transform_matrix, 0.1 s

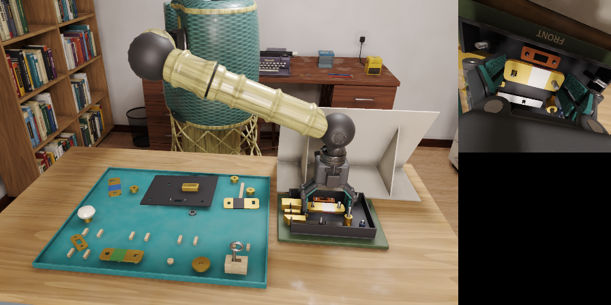R 763 144 31, -1 1 -100, 34 94 1, 104. Base. Camera 1492 -305 641, -85 21 -48, 24 97 0
matrix: -0.940 0.342 -0.006 0.763 0.342 0.940 0.009 0.144 0.008 0.006 -1.000 0.031; gripper: 0.104
base: 0.000 0.000 0.000

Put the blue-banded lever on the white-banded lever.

matrix: -0.940 0.342 -0.006 0.763 0.342 0.940 0.009 0.144 0.008 0.006 -1.000 0.053
